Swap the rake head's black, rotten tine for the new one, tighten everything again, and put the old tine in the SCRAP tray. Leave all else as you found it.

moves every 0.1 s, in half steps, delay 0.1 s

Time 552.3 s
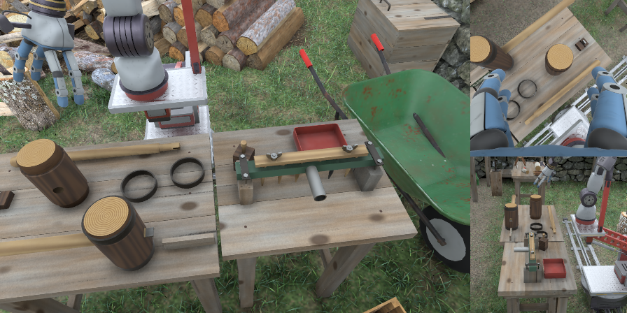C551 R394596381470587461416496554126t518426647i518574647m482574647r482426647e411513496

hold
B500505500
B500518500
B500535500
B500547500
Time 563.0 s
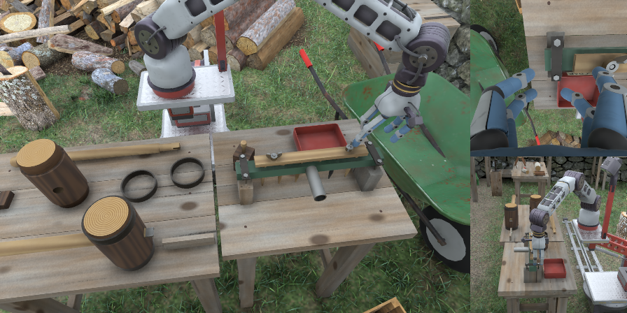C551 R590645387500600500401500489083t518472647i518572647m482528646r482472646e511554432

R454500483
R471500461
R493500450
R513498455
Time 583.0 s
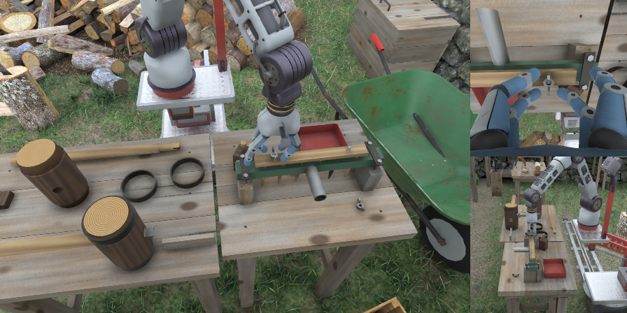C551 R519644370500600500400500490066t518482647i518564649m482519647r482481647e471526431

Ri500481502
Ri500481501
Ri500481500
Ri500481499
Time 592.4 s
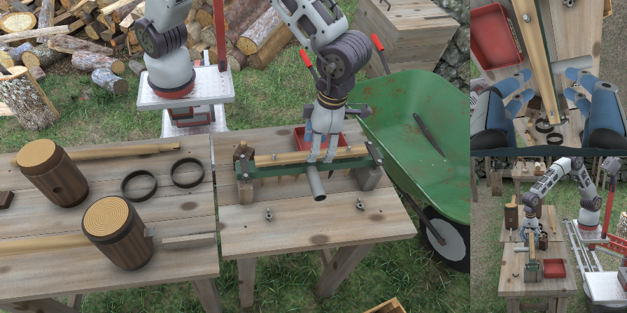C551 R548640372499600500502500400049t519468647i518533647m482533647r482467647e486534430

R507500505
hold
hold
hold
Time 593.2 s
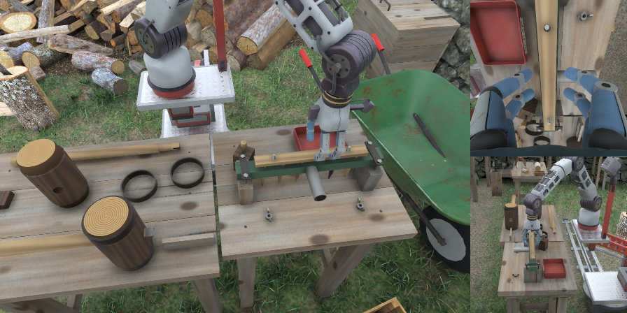C551 R549645373500600500510500401044t519471647i518530647m482531647r482470647e487536429

R500536502t500505500i500495500m500495500r500505500
R500522500t500505500i500495500m500495500r500505500
Rt500505500i500495500m500495500r500505500
Rt500505500i500495500m500495500r500505500
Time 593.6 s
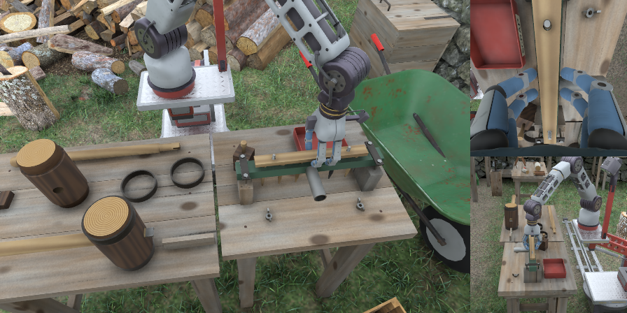C551 R549650373500600500510500401032t519477647i518525647m482525647r482475647e489537427

Rt500505500i500495500m500495500r500505500
Rt500505500i500495500m500495500r500505500
Rt500500499i500499500m500499500r500502500
Rt500508497i500488496m500489496r500511496
Rt500516493i500477490m500478491r500522491
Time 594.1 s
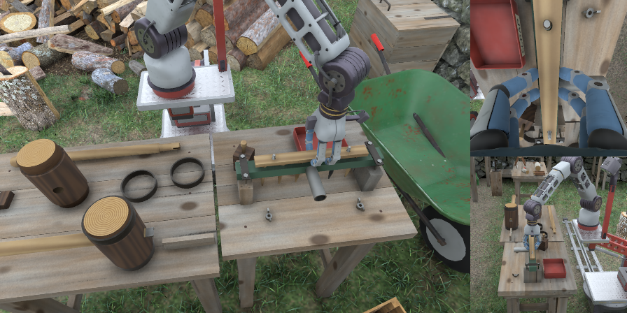C551 R549650373500600500510500401028t519479647i518522647m482522647r482479647e489537427

Rt500522490i500469485m500470486r500529486
Rt500521491i500470486
R500496500i500471487r500528487
R500482500
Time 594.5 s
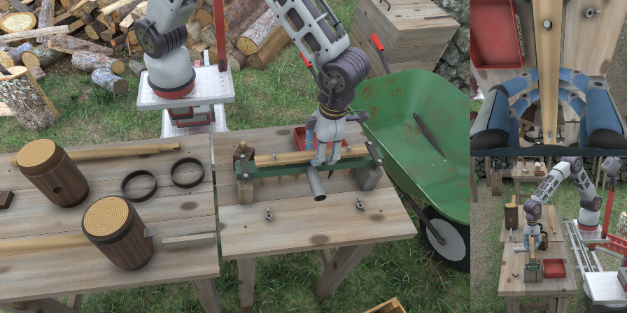C551 R549650373500600500510500401024t519481646i518521646m482520646r482480646e489537427

R500466500
R500454500
R503454496
R512460472
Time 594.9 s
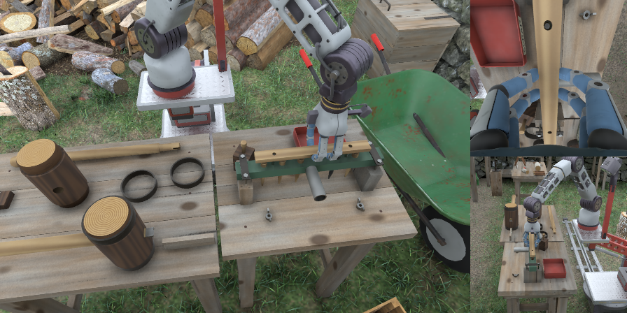C551 R549643373500600500510500401024t519481646i518521646m482520646r482480646e487535429

R525468441
R537486415
R545500404
R546510398
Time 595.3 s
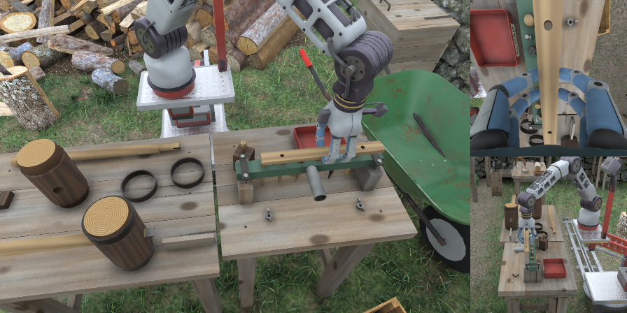C551 R555638361500600501510501401024t519481646i518521646m482520646r482480646e492544420

R543516399
R540540411
R531566428498500500500
R520590459
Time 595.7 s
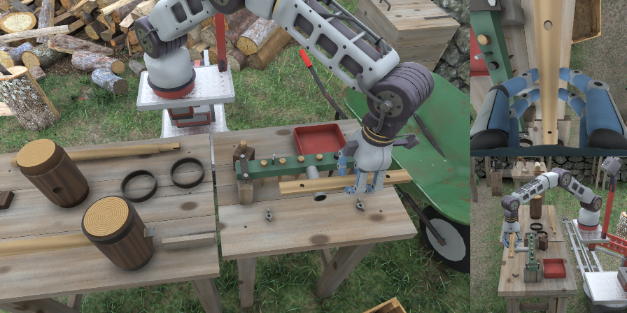C551 R564644342500600501510501401024t519481646i518521646m482520646r482480646e500565407

R509604483
R502610498
R500608500
R500592500
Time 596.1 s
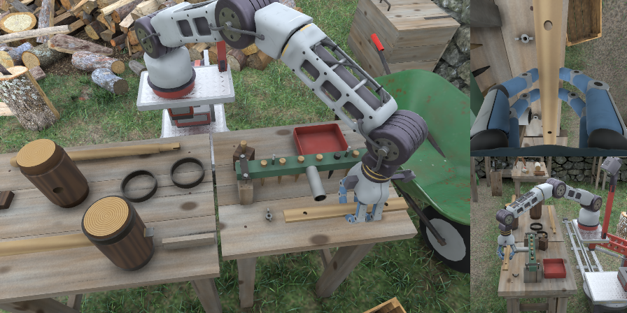C551 R565665338500600500510500401024t519481646i518521646m482520646r482480646e503575403

R500572500
R500556500
R500544500
R500526500
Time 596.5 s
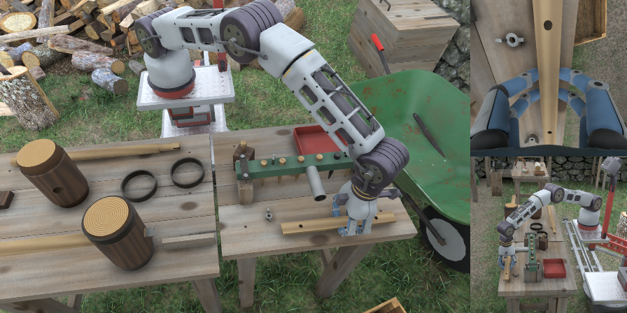C551 R565680338500600500510500401024t519481646i518521646m482520646r482480646e505581402

hold
hold
Rt500515494i500478491m500478491r500521491
Rt500505499i500492498m500492498r500508498
Rt500499500i500500501m500500501r500500501
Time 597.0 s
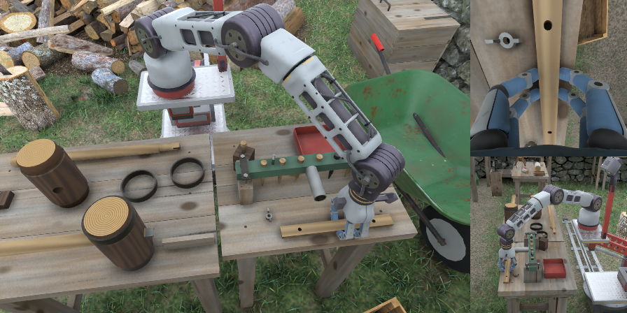C551 R565682338500600500510500401024t519480646i518521646m482521646r482480646e505582401

Ri500501500m500501500r500499500
hold
R500502500t500500499i500501499m500501499r500500499
Rt500498499i500503499m500502499r500498499
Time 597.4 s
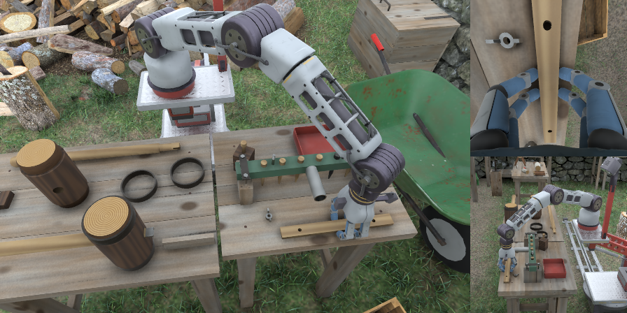C551 R565682338500600500510500401028t519478646i518522646m482523646r482478646e505582401

Rt500493500i500507500m500507500r500493500
Rt500490500i500511500m500510500r500488500
Rt500492501i500508501m500508501r500491501
hold
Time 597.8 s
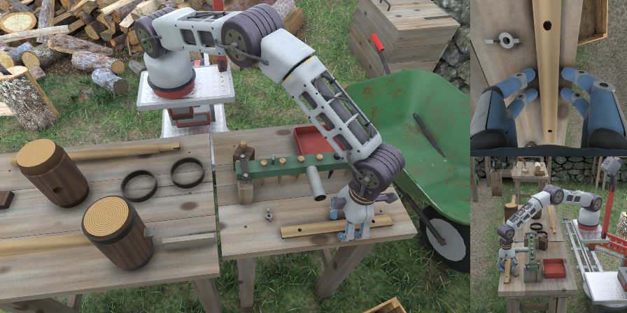C551 R565682338500600500510500401045t519469646i518531646m482530646r482469646e505582401

hold
hold
Ri500501500
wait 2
R500486500
R500468500
R500444500i500499500
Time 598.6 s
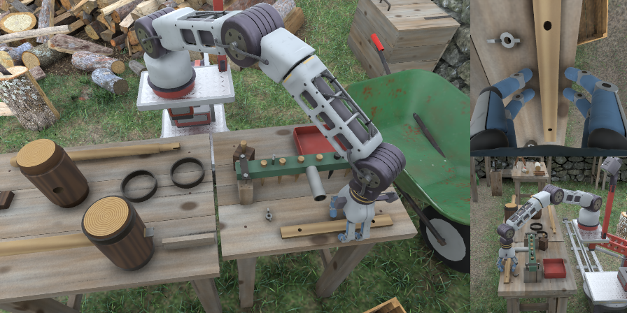C551 R565679338500600500510500401048t519468647i518532646m482532647r482468647e505580402

R500426500
R500404500r500501500
R500388500
R500382500
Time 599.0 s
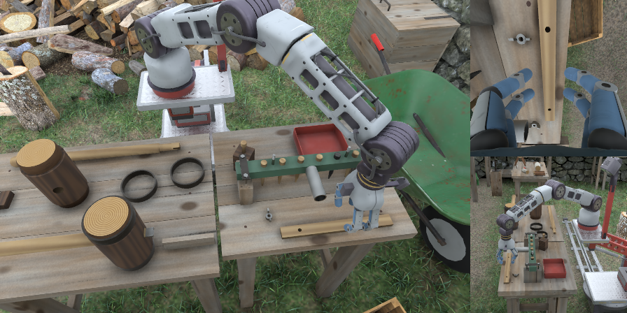C551 R565661338500600500510500401048t519468647i518532647m482532647r482468647e502572404

R499384506500500498500
R498392526502500484500
R499408550503500468500
R496444570505500454500
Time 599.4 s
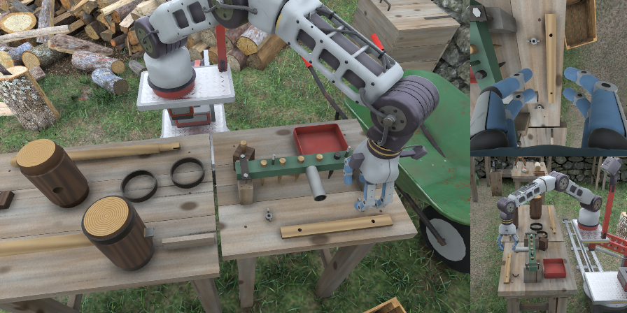C551 R566639343511599501510500401047t519468647i518532647m482532647r482468647e495556410

R495484584506500446500
R495504586506500444500
R495508584506500446500
R495512576506500448500
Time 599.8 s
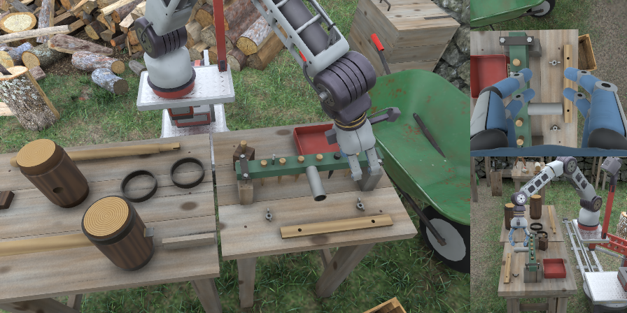C551 R566636360546588505510500401047t519468647i518532647m482532647r482468647e482537421

R493514574505500450500
R494514568505500454500
R496510556504500462500
R500506530501500478500
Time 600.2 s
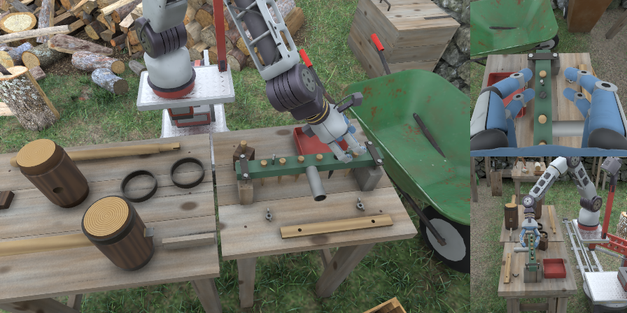C551 R565638374571570507509500400047t519468647i518532647m482532647r482468647e476531425

hold
hold
hold
R500526500t500503500i500498500m500497500r500503500
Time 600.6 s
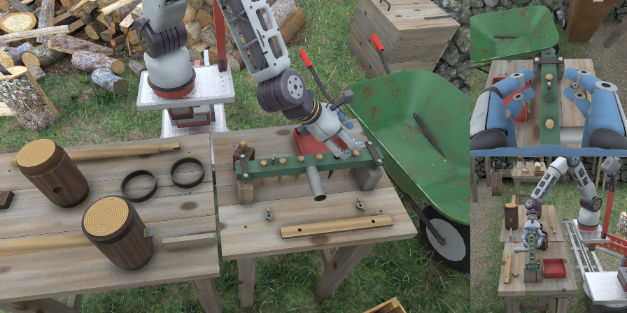C551 R565639375574567507510500400047t519468647i518532647m482532647r482468647e475531425

R498550498500500498500t500505500i500495500m500495500r500505500
R498558498t500505500m500495500r500505500
R498542500t500502499m500496499r500504499
R500524500t500507498i500490497m500489497r500511497
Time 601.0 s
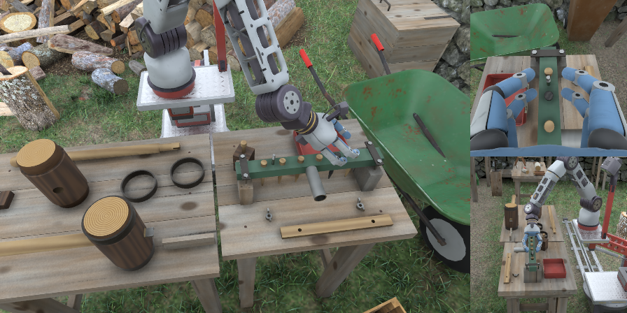C551 R565648375574567507510500400038t519473647i518527646m482527647r482473647e478535421

Rt500501500i500499500m500498500r500502500
Rt500506499i500492498m500492498r500507498
Rt500497501i500504501m500504501r500495501
Rt500498501i500503501m500496501r500504501
Rm500496501r500504501
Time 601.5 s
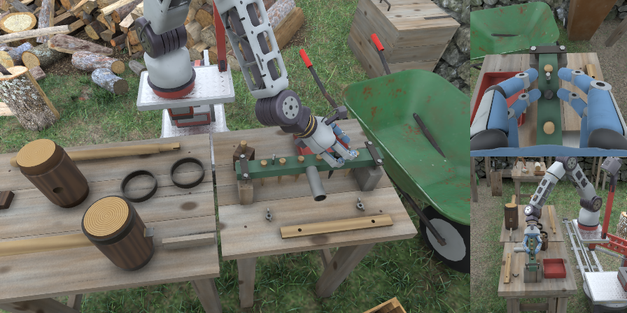C551 R565649375574567507510500400030t519476646i518523645m482522645r482478645e479536420

Rm500496501r500504501
Rm500496501r500504501
Rm500496501r500504501
Rm500496500
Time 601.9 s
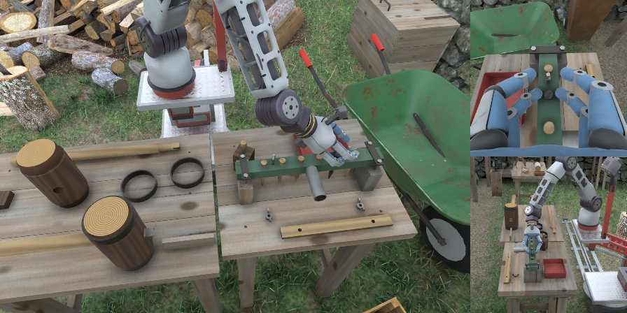C551 R565649375574567507510500400036t519474647i518526646m482518647r482482647e479536420

Rm500494500r500505500
Rm500494499r500506499
Rm500494499r500507499
Rm500493498r500507498
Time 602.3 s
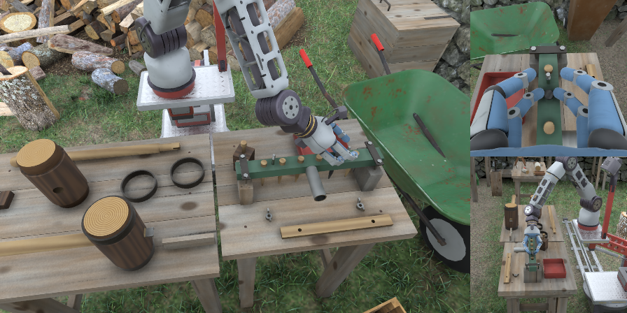C551 R565649375574567507510500400036t519474647i518526646m482514648r482485648e479536420

hold
hold
R500486500
R500470500
R500450500
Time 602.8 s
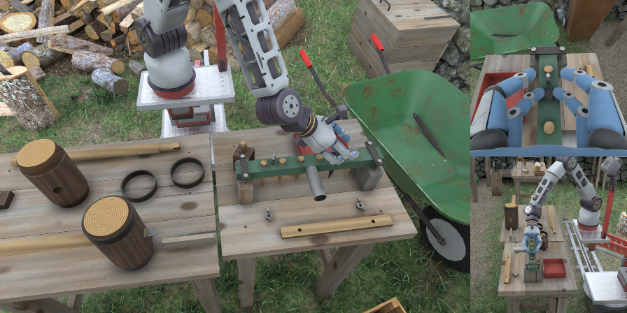C551 R565646375574567507510500400036t519474647i518526646m482514648r482486648e478535421

R500436500
R498414502
R500398502
R500392510
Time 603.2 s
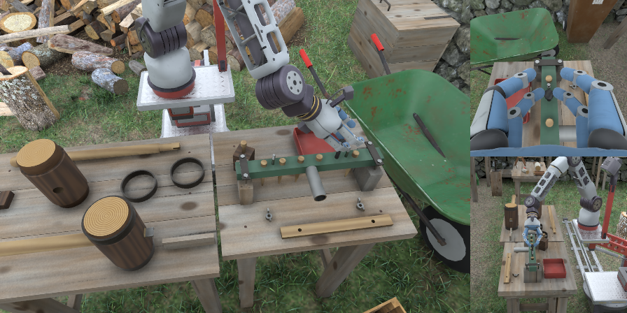C551 R565630375574567507509500400036t519474647i518526646m482514648r482486648e472528429

R506404527500500502500
R513448559497496508500
R520500584491492517500
R523546588481486532500
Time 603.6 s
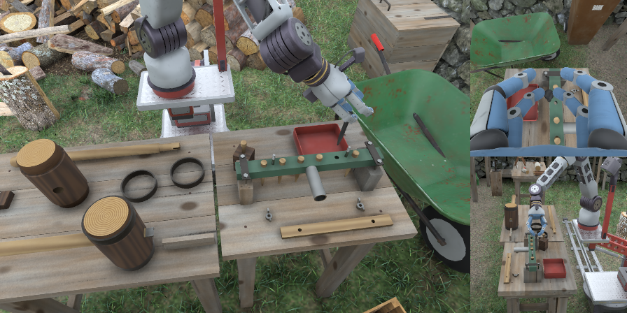C551 R567619385570571507512498401036t519474647i518526646m482514648r482486648e469522440

R523566578473480545500
R522576566472474552500
R521576560474472555500
R520578558475472557500
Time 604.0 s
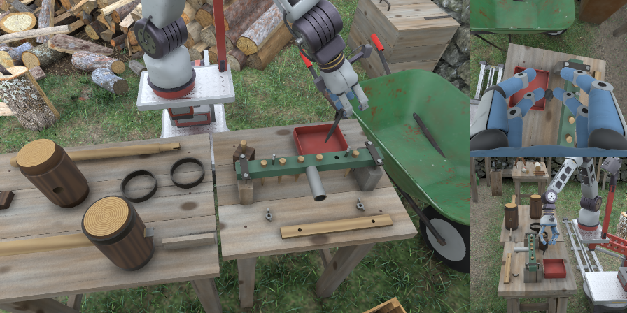C551 R570633400542591501531486406036t519474647i518526646m482514648r482486648e479524445

R520580558477470559500
R518580557479468560500
R516580555483468558500
R513568548488474551500
